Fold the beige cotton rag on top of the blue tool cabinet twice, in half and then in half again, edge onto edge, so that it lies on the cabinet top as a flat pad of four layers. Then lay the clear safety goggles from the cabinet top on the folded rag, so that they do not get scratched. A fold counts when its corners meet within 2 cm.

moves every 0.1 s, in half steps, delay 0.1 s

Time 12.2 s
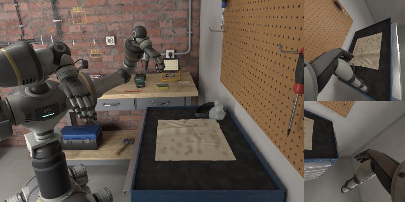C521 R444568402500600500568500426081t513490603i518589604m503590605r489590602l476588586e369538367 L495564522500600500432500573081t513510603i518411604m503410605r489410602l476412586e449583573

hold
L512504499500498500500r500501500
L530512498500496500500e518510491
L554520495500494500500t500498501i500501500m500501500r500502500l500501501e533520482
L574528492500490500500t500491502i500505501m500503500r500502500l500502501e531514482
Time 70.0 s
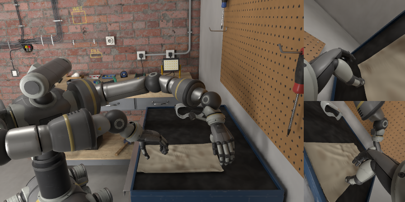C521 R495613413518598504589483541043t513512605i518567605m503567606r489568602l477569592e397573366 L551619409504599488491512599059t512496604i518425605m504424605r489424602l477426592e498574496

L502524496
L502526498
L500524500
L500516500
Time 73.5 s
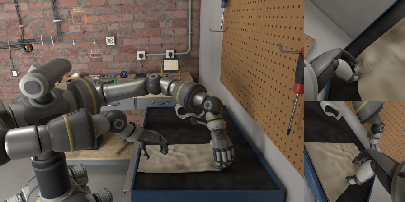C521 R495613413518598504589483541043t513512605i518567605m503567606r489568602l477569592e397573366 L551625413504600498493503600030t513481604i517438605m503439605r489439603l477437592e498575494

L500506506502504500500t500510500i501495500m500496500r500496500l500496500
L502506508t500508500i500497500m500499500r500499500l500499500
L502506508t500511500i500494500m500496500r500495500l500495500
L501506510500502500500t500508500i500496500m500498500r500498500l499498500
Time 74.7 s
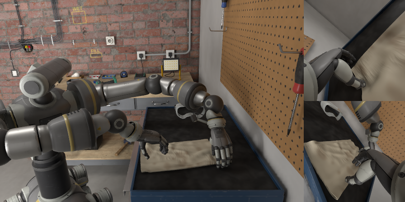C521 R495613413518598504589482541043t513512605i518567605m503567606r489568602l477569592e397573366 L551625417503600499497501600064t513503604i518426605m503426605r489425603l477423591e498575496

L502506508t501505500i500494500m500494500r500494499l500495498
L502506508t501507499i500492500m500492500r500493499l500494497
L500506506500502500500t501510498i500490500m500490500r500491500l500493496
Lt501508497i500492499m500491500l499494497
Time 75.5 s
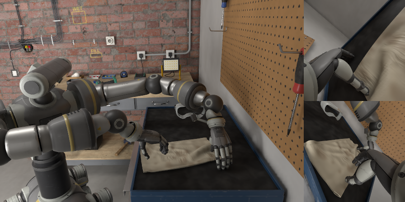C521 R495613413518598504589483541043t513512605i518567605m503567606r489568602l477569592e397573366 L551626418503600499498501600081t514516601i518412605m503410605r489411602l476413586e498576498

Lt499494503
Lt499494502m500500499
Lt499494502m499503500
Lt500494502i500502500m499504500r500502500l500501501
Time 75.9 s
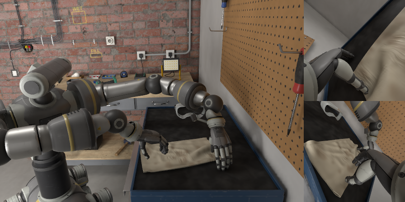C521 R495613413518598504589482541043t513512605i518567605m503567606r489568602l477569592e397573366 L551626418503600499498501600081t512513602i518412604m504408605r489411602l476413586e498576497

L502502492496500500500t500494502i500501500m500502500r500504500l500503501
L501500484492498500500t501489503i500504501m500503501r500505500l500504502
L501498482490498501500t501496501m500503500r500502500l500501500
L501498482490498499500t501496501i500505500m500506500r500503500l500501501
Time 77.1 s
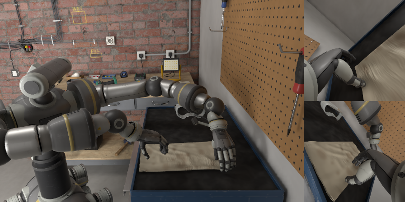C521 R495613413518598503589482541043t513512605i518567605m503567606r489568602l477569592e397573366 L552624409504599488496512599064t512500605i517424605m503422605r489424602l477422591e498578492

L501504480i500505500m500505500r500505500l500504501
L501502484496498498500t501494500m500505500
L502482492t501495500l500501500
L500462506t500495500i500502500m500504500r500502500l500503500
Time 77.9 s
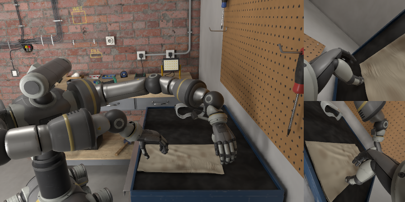C521 R495613413518598504589482541043t513512605i518567605m503567606r489568602l477569592e397573366 L552616412504599489493512599045t513491604i517433605m504433605r489432602l477431592e498573498

L494494566508496502500t500495500i500505500m500505500r500505500l500504500
L492492569508496502500t500496500i500505500m500505500r500505500l500504500
L492492567510496501500t500496500i500505500m500505500r500505500l500504500
L493494564510496501500t500496500i500505500m500505500r500505500l500504500
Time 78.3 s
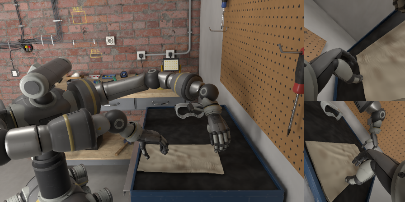C521 R495613413518598504589482541043t513512605i518567605m503567606r489568602l477569592e397573366 L550615424504600494490506599035t513486604i517438605m504439605r489437602l477435592e496572508

L495496558508496502500t500496500i500505500m500504500r500505500l500504500
L495496548506498500500t500496500l500504500
L496496528504498500500t500496500
Lt500496500
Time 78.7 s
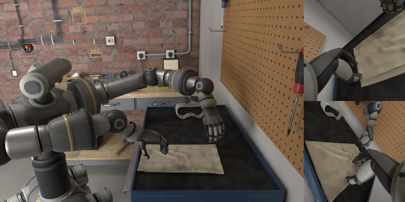C521 R495613413518598504589483541043t513512605i518567605m503567606r489568602l477569592e397573366 L549614438504600500487500599024t513481604i517444605m504444605r489444602l477441592e494572518

Lt500495499i500503499m500502500
Lt500499500i501500500m500501500
R502500500 Lt500499500i500499500
R506500498500502502500 L494502500500494500500m500499500
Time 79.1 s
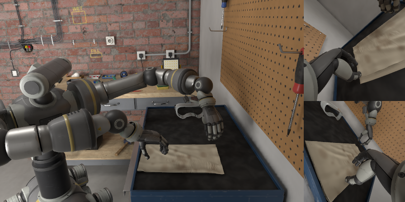C521 R495613413518598504589483541043t513512605i518567605m503567606r489568602l477569592e397573366 L549613438504600501487500599019t513477604i518446605m504445605r489444602l477442592e494571518

R512504497500504502500 L486504501500484500500t500501500i500498500m500498500r500499500l499499500
R518506497500506504500 L480504501498476500500i500498500m500498500r500498500
R522506495500508504500 L474504501498470502500t500502500m500498500l500498500
R526506493500508506500 L470506502500466502500t500502500i500498500m500497500r500497500l500498500
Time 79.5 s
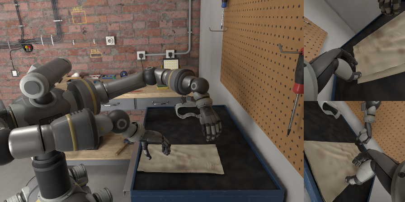C521 R498614412516599503591484538043t513512605i518567605m503567606r489568602l477569592e400573368 L545614438503600500474500597022t513478604i518443605m504443605r489443602l477441592e492571523

R528506492500510506500 L466508500500464500500t500502500m500498500r500498500
R530506494500510506500 L466508500498462500500t500503500i500497500m500497500r500497500l500498500
R528506494500510506500 L468506500498462502500t500502500i500498500m500499500r500499500
R528506494500510506500 L468506502498462502500t500503500i500497500m500497500r500497500l500497500
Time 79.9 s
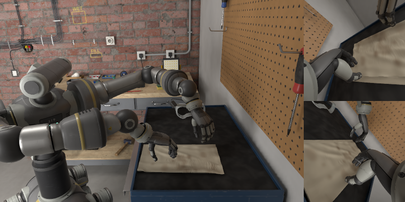C521 R503615411512599503594488533043t513512605i518567605m503567606r489568602l477569592e404574372 L539615439503600501452501588027t513480604i518441605m504441605r489440602l477439592e490571528

R528506492500510506500 L466506502498462502500m500498500r500499500l500498500
R530506492500510506500 L466506500498464502500t500503500i500497500m500497500r500497500l500497500
R528506492500510504500 L468506500500464502500i500499500
R528508492498510504500 L468506500500462500500t500503500i500497500m500497500r500497500l500497500
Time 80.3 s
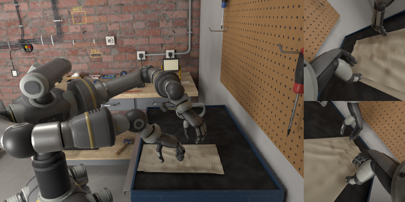C521 R510616409507600502597493525043t513512605i518567605m503567606r489568602l477569592e410576379 L531617439502600500428501569033t512483604i518438605m503438605r489437602l477436592e489571530

R528508492498510506500 L468506502498462500500t500502500i500499500m500499500
R526508495500510506500 L472508502498464500500t500503500i500497500m500497500r500497500l500497500
R522510495500510506500 L476510501498466502500t500502500m500499500r500499500l500499500
R516512495500508504500 L480512499500470502500t500502500i500498500m500498500r500498500l500498500
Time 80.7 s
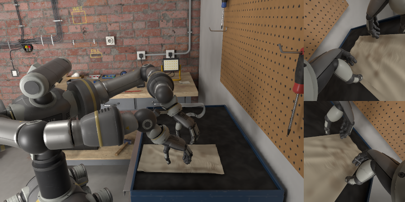C521 R515618408503600502598496518043t513512605i518567605m503567606r489568602l477569592e414577385 L526618439502600500414502550037t512486604i518436605m503436605r489435602l477433592e489569529

R512512497500506502500 L486514501500478502500
R510516497 L488518501500488500500i500499500
R508522498 L490522501
R506526500 L492526500
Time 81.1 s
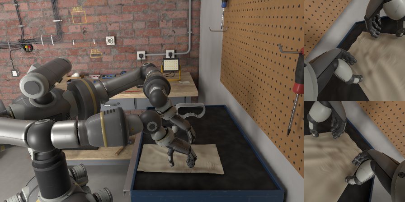C521 R518621407501600502599499514043t513512605i518567605m503567606r489568602l477569592e418580389 L522621439501600500406501535041t512487604i518434605m503434605r489433602l477431592e490568527

R504524500 L496524500
R502514500 L498516500
R500506500
Lt501501500
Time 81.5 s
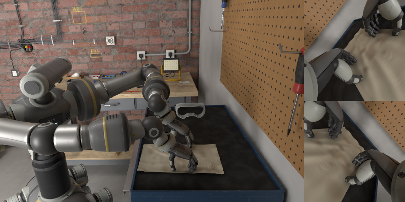C521 R518625407501600502599498514043t513511605i518567605m503567605r489568602l477569592e418582390 L521625439502600499406502535041t512487604i518434605m503434605r489433602l477431592e490568526

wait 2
Rt499501499 L502504500t501502501
Rt499502500i500498500m500498500r500498500l500498500 L502506500t501499501i500502500m500502500r500502500l500501500
Rt500504500r500495500l500495500 Lt501495500m500501500r500505500l500504500
Rt501513498i500494499m500496499r500494500l500494500 L500506500t501486498i500507499m500503499r500506500l500506500
Rt502521496i500490499m500494499r500495500l500495500 Lt502478495i500511498m500505499
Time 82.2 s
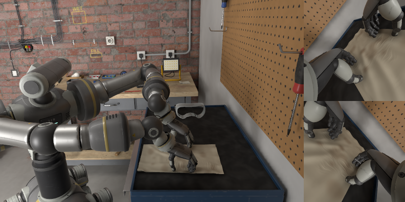C521 R518625407501600502599499514037t513515604i518565605m503565605r489564602l477565592e418582390 L521625439501600500406501535036t512484604i518436605m503435605r489437602l477435592e490568526

Rt502523494i500488498m500493498r500496500l500496500 Lt502478494i500511498m500507499r500504500l500504500
Rt501517495i500490498m500493499r500495500l500496500 Lt502484495i500509498m500507499r500504500l500504500
R500502498t500510497i500491498m500494499r500494500l500495500 Lt501491498i500508499m500506500r500505500l500506500
Rt500506499i500493499m500494500r500494500l500494500 Lt500495499i500507499m500505500r500505500l500506500
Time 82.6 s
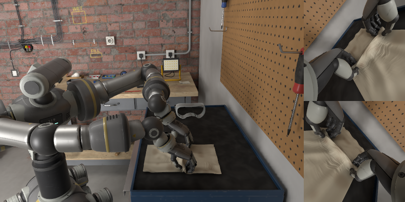C521 R518625407501600502599498514006t514537599i518553603m504558604r489559602l477560592e418582390 L521626439501600500406501535006t514463599i518447603m504442604r489442602l477439592e490569526

Rm500495500r500495500l500495500 Lt500496499m500505500r500505500l500505500
Rt500505499i499494499m500495500r500496500l500495500 Lt500495499i499506499m500505500r500505500l500505500
Rt500506498i499493498m500495499r500496500l500496500 Lt500494498r500504500
Rt501507498i499492498m500495499r500496500l500496500 L500502500500500498500t500493498i499507498m500504499r500504500l500504500
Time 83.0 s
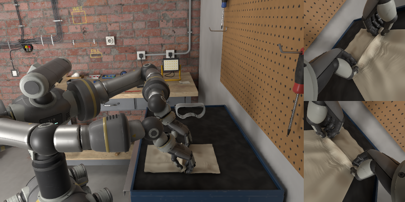C521 R518625407501600502599498514001t514538600i517551604m504552604r489552602l476553592e418582390 L521625439502600499406502535000t514461600i517449604m504448604r489448602l477447592e490568526

Rt501507497 Lt501492497i500508498m500504499
R500502500500500498500t501508497i500491498m500495499r500497500l500498500 Lm500504499r500503500l500503500
Rl500498500 Lt501492497i500509498
Ri500490497m500495499r500498500 Lt501491496i499509497m500503499r500502500
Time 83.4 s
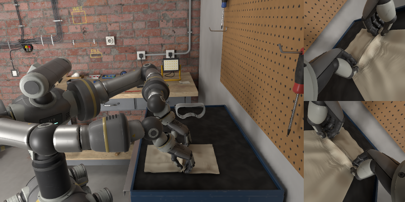C521 R518625407502600502599497514000t514538600i518551605m503551604r489549602l476551592e418582389 L521625439503600499406503535000t514461600i518450604m504450603r489451602l477450592e490569526

Rt501510496m500494499r500498500l501498500 Li499510497m500503499l500502500
Lt501490496r500502500
Ri499490496l500498500 Lm500503500
Rt501511495i499489496r500499500 Li500511496m500504499
Rm501494497r500499500 Lt501489495l499501500
Rl500499500 Lr500501500
Rr500499500
Rm500494498 Ll500501500
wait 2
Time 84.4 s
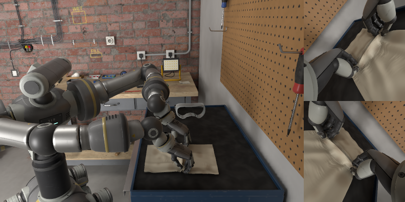C521 R518625407502600502599497514000t514538601i518551605m503550605r489545602l477547592e418582389 L521625439503600499406503535000t515461601i518450605m503452604r489455602l477453592e490569526

L500504500500500500500
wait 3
R508490498502500494500 L510490499500498498500
R518474497501502486500 L520474499498496494500
R526456499503504478500i499488496 L528456498497494490500m500504499
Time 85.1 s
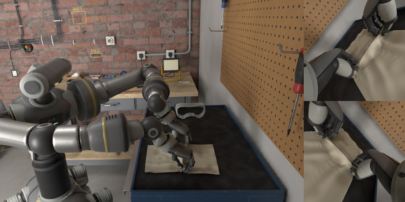C521 R520623407507600502599493514000t514539601i518551605m503549605r489545602l477547592e417581389 L523623439505600499406505534000t515461601i518450605m503452604r489455602l477453592e490568526

R528446500503504474500 L530444500497492488500i499512496
R530442498504504472500 L532440498497490488500t500489495
R534444498504504472500t501511495 L534444496497492488500t500488495r500501500e500488492
R534446498502504472500r500499500l500499500 L536444498497492488500l500501500
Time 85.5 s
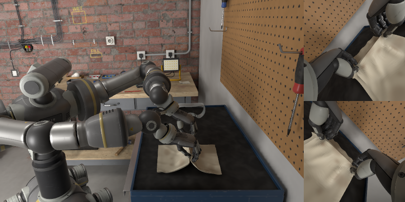C521 R527611407527596505596473510000t514539601i517550605m503549605r489545602l477547592e417579388 L530611439514599497405514528000t514461601i518450605m503453604r489455602l477453592e489565526

R534446500502504472500 L536444500497492488500i499512496m501503499
R532444500504504470500 L534442498497490486500t501487494i499513495r500501500
R532444500504504470500 L534442498497490486500m501504498l500501500
R532446498504504472500 L534446498497492488500r500501500
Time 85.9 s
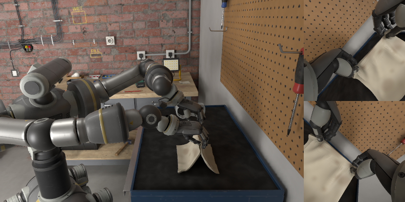C521 R535598407547588506588453507000t514539601i517550605m503549605r489544602l476546592e417578389 L538598438523597496405523521000t515461602i519450605m504453604r489456602l477454592e489561523

R532450500503504474500 L532448498497494488500
R524460501503504480500 L526458499497494490500
R518470499501502484500 L518470497498494492500
R510486499 L510484497
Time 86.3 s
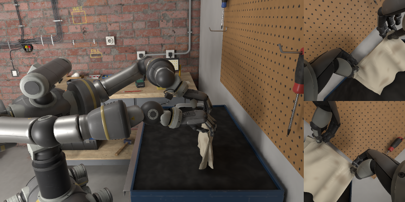C521 R540590407559580506580441504000t514539601i517551605m503549605r489544602l476546592e419577392 L543590438529596496406530517000t515461602i519450606m504453604r489457602l477455592e488558522

R504498500e500494506 L504496500
hold
hold
R500504500502500500500
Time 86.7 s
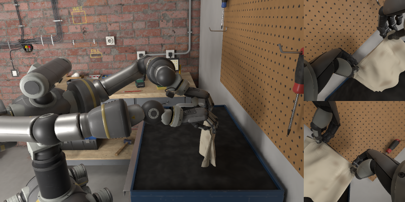C521 R541588407561579506579439504000t514539601i517551605m503549605r489544602l476546592e419576394 L544588438530595496406531516000t515461602i519450606m504453604r489457602l477455592e488557521

hold
hold
L500502500
hold
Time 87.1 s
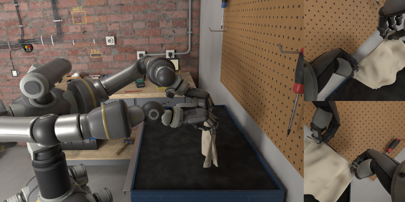C521 R541589407561579506579438503000t514539601i517550605m503549605r489544602l476546592e419577394 L544589438530595496406531516000t515461602i519450606m504453604r489457602l477455592e488557521

hold
hold
hold
hold
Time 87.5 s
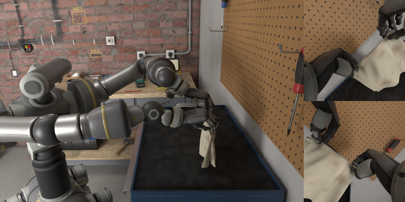C521 R541589407561579506579438503000t514539601i517550605m503549605r489544602l476546592e419577394 L544589438530595496406531516000t515461602i519450606m504453604r489457602l477455592e488557521

hold
hold
hold
hold
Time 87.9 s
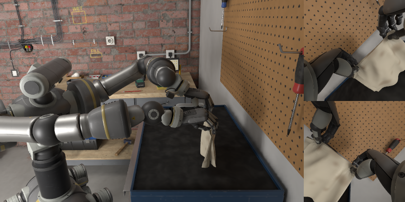C521 R541589407561579506579438503000t514539601i517550605m503549605r489544602l476546592e419577394 L544589438530595496406531516000t515461602i519450606m504453604r489457602l477455592e488557521

hold
hold
hold
hold
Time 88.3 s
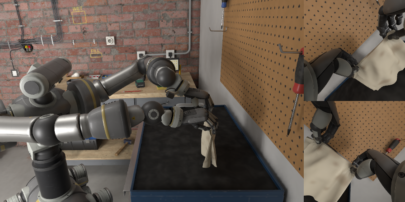C521 R541589407561579506579438503000t514539601i517550605m503549605r489544602l476546592e419577394 L544589438530595496406531516000t515461602i519450606m504453604r489457602l477455592e488557521

hold
hold
hold
hold
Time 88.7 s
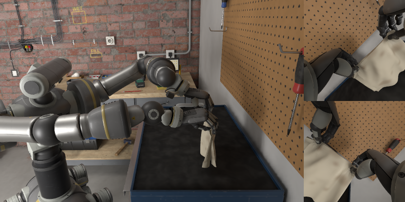C521 R541589407561579506579438503000t514539601i517550605m503549605r489544602l476546592e419577394 L544589438530595496406531516000t515461602i519450606m504453604r489457602l477455592e488557521

hold
R480514501500498504500 L480514501502500502500
R460530502500494508500 L458530502504498506500
R440536501501492512500 L440536503506496508500
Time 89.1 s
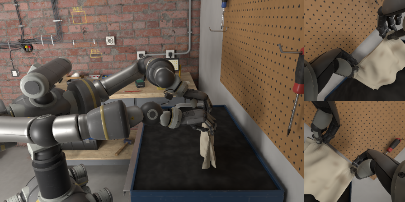C521 R537592407559580507580441505000t514539601i517551605m503549605r489544602l476546592e416576388 L540592438529596497406529516000t515461602i519450606m504453604r489457602l477455592e488557522

R428538504503492514500 L430538504507496510500
R422536506503492516500m500495498 L422538506507496510500e502506502
R420538506501490516500e453516438 L420538504507496510500
R426542506501490516500 L426542504507496510500
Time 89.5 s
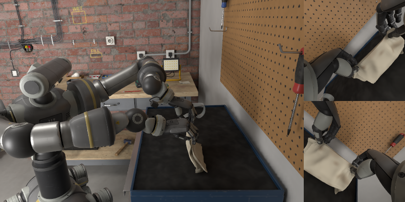C521 R521600408550586512586449509000t514539601i517550605m503548605r489544602l476546592e406576374 L524600440522597503403522514000t515461602i519450605m504453604r489457602l477455592e488558522

R432546504503492516500t501511495m501495498 L432546504509498512500
R436546505501492516500 L436548503509498512500
R438548507501490514500 L438550505507496510500
R440550505501492514500 L440550505507496510500
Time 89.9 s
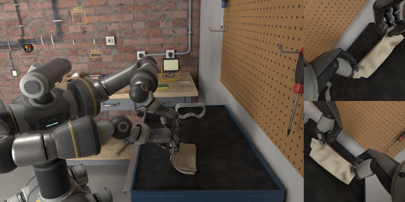C521 R507610410539591515590459514000t515539601i517551605m503548605r489544602l476546592e398580365 L510610441515598508402514513000t515461602i519450605m504453604r489457602l477455592e489557519

R442550503501492514500i500487495m500494497 L442550503507496510500
R448542503501492514500t500512495e473504477 L448542503506498508500
R456534502503494512500e477502481 L454536502506498508500
R462530504500496508500t500512495e479504485 L460530502504498506500
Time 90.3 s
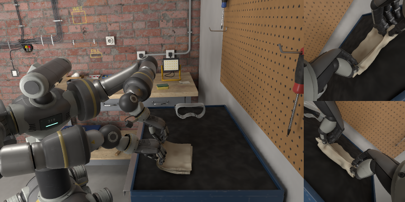C521 R496618410531594517592466518000t515539601i518550605m503548605r489544602l476546592e393582361 L499619441510599513401508512000t515461602i519450605m504453604r489457602l477455592e490557515

R466528504500496508500r500499500l500499500 L466526502504498506500
R478516501500496506500 L478516501
Rt500512494
hold
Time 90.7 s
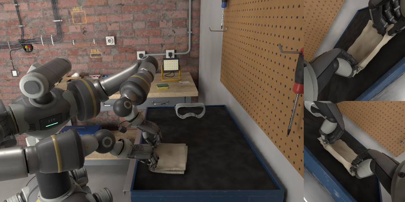C521 R490623411526595519593471521000t515539601i519551605m503548605r489543602l476545592e389582358 L493623442507599515401505510000t515461602i519450605m504453604r489457602l477455592e491556510

hold
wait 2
L500498500
hold
L500498502
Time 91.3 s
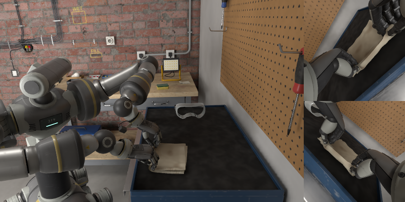C521 R491623411526595519593471521000t515539601i519551605m503548605r489543602l476545592e389582358 L493623442506599515401505510000t515461602i519450605m504453604r489457602l477455592e491556510

hold
hold
hold
R494500500t500510496i498488496m501495498 L496500500t500489495i498512496m500504499
R490498501t499502499i499492498m501498499r500503500l500503500 L492498500t499497499i499507498m500501500r500497500l500497500
